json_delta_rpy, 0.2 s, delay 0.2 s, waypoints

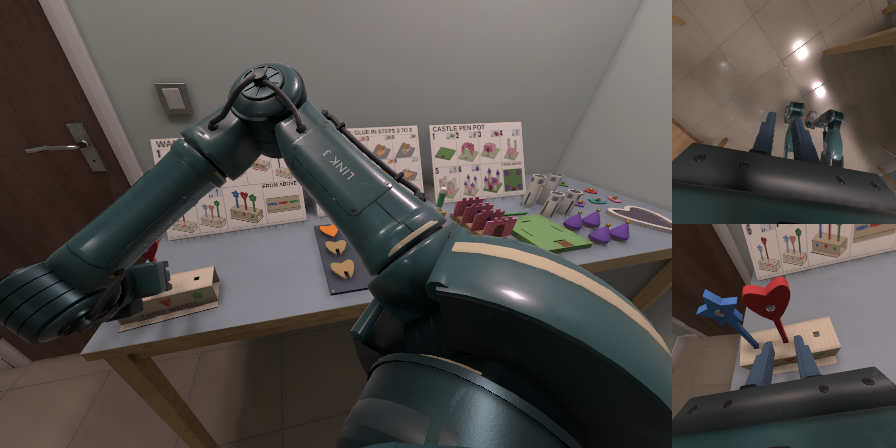R 536 -135 105, 65 -45 -61, -57 -82 0, 29. L 369 280 232, 1 0 -100, 0 -100 0, 23. Base. Head -55 32. Camera 81 -73 418, 49 -70 -53, -82 -57 0

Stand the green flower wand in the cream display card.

{"right": {"position": {"x": -90.7, "y": -58.2, "z": 66.9}, "rotation": {"roll": 9.6, "pitch": 26.0, "yaw": 16.0}}, "left": {"position": {"x": -0.1, "y": -0.4, "z": 0.1}, "rotation": {"roll": -0.2, "pitch": 0.1, "yaw": 0.4}}, "base": {"forward": 0.5, "left": -0.2, "turn_left": 0.0}}
